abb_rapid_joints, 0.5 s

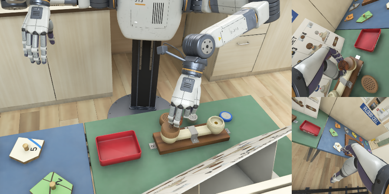R joints 92 74 -61 119 -100 90 -138, 486 -332 224, 0 0 -100, 100 0 0, 96, tips 15 -12 123, 21 106 124, 4 106 125, -13 107 122, -28 104 102. L joints 111 30 -111 87 83 -53 46, 660 92 120, 0 1 -100, -95 30 0, 31, tips 15 -21 124, 24 -68 125, 7 -68 126, -10 -41 57, -22 -41 52. Torso joints 558. Camera 1240 -24 701, -75 2 -66, -1 100 5
T_ROB_R: MoveAbsJ [92.0,74.1,-61.1,118.7,-100.4,89.9,-137.8], vmax, fine, tool0;
T_ROB_R: g_MoveTo 96.0;
T_ROB_R: Set_thumb [15.0,-12.0,123.1];
T_ROB_R: Set_index [21.1,105.6,124.2];
T_ROB_R: Set_middle [4.0,106.3,125.3];
T_ROB_R: Set_ring [-12.5,106.7,121.6];
T_ROB_R: Set_little [-28.1,104.4,102.2];
T_ROB_L: MoveAbsJ [110.6,29.5,-111.0,86.8,82.8,-52.7,45.6], vmax, fine, tool0;
T_ROB_L: g_MoveTo 31.4;
T_ROB_L: Set_thumb [15.1,-21.5,124.2];
T_ROB_L: Set_index [23.7,-68.0,125.4];
T_ROB_L: Set_middle [6.6,-67.8,125.6];
T_ROB_L: Set_ring [-9.8,-41.1,57.4];
T_ROB_L: Set_little [-21.6,-41.1,52.2];
Set_torso [557.6];

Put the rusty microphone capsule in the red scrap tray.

T_ROB_R: MoveAbsJ [92.0,74.1,-61.1,118.7,-100.3,90.0,-137.8], vmax, fine, tool0;
T_ROB_L: MoveAbsJ [103.2,10.6,-105.4,64.5,91.0,-50.1,27.4], vmax, fine, tool0;
T_ROB_L: g_MoveTo 15.8;
T_ROB_L: Set_thumb [17.3,-40.6,120.5];
T_ROB_L: Set_index [22.7,-59.5,123.4];
T_ROB_L: Set_middle [6.0,-58.3,122.6];
T_ROB_L: Set_ring [-10.3,-42.9,55.6];
T_ROB_L: Set_little [-21.6,-41.9,50.5];
